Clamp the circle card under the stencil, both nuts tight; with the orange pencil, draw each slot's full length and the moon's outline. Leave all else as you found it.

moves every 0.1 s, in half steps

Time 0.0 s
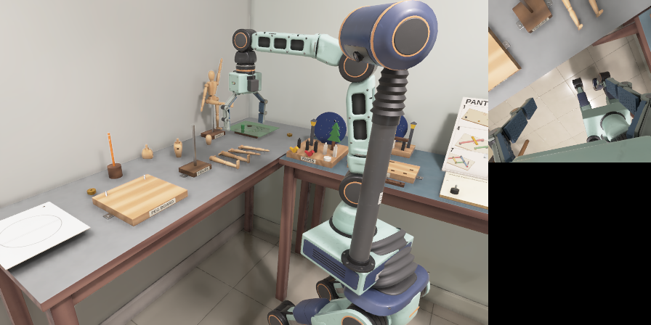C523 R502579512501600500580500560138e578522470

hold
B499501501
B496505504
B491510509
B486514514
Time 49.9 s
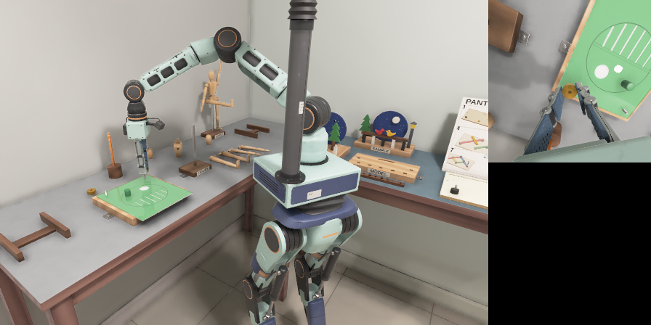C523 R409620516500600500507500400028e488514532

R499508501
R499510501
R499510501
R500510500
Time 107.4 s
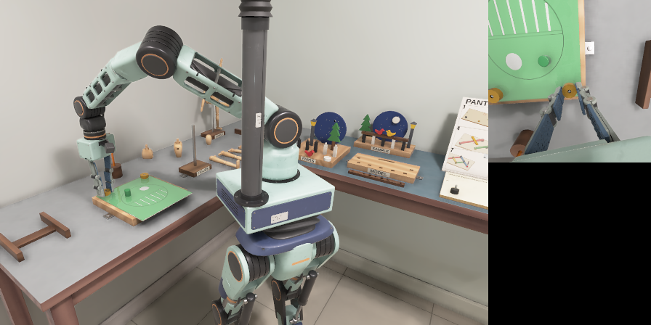C523 R385626484500600501457501410028e451514443

hold
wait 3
R501500499500498500515
hold
hold
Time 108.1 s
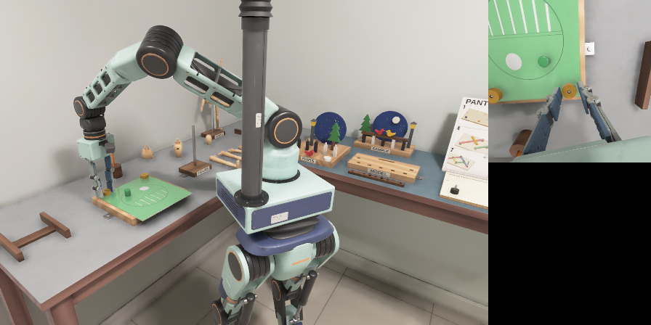C523 R385626484500600501458500409042e451514443

hold
R499490501
R499466501
R499438507500494500491
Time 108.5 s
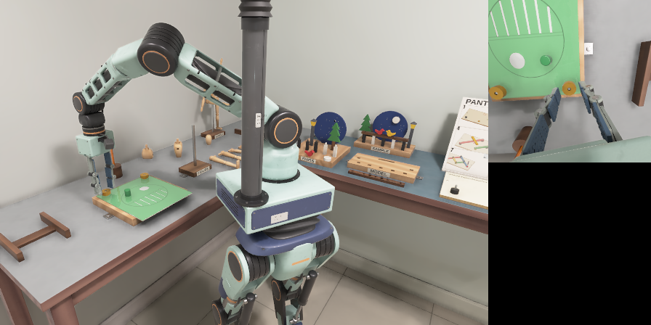C523 R385621484500600501459500409043e452512443

R497418524500480500500
R493414546500466500500
R488420566500450500500
R486426574500440500500
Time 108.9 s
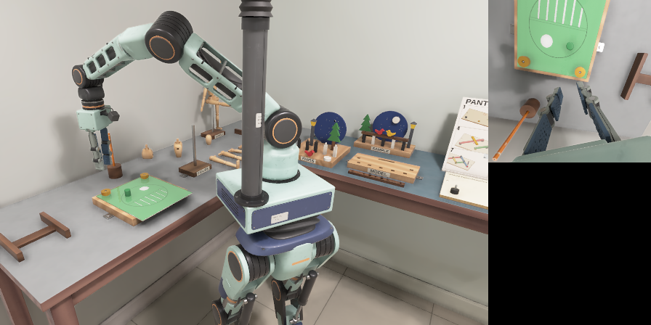C523 R383603495499600501488500401034e456506451

R485428578501438499500
R483428583501436499500
R485436581499434499500
R483444586500434500500
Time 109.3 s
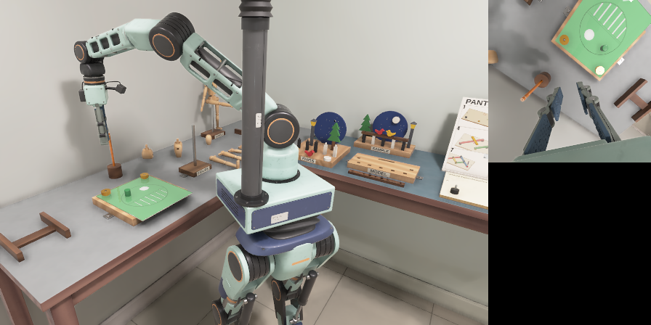C523 R380588513500600500536500407034e454506466

R482456587500436500500
R483468586500438500500
R485484578500446500500
R487496564500458500500
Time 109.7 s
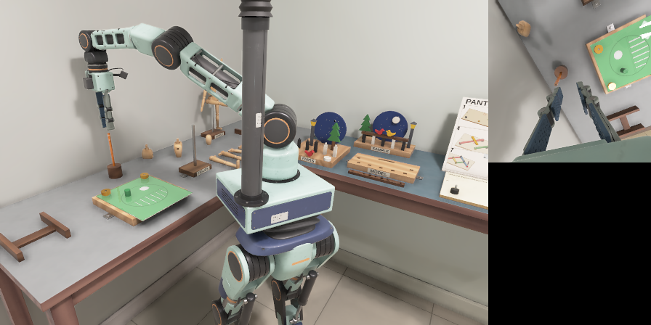C523 R376582530501600500572500430034e451514482

R490502546500470500500
R494506530499482501500
R496502513500490503500
hold
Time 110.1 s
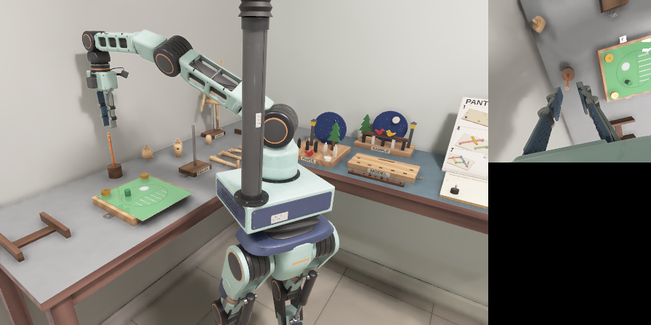C523 R375582536500600500580500440034e450520490

R500500497
hold
hold
hold
R492522503501502499500
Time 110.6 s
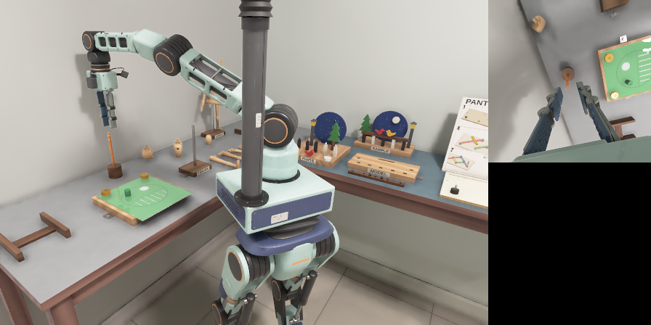C523 R375583536500600500580500440034e450519489

R488546508
R489570506499502499500
R496576502
R500582500500500500500e488514483
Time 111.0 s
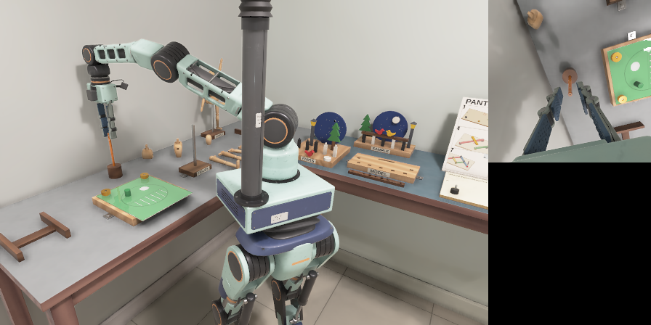C523 R374596537501600499579499438034e447524490

R500582500
R500582500
R500578500
R500566500
